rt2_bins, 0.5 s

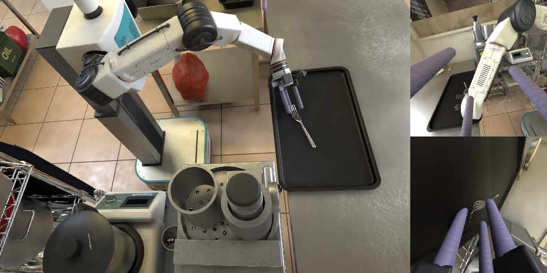R 726 -184 27, 27 -79 -56, 91 1 41, 42. L 601 75 359, -7 -100 -7, -100 6 3, 116. Camera 567 -784 940, -18 47 -86, 98 3 -19

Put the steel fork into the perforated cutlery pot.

0 127 128 126 129 128 128 206 128 128 128 128 128 128 0
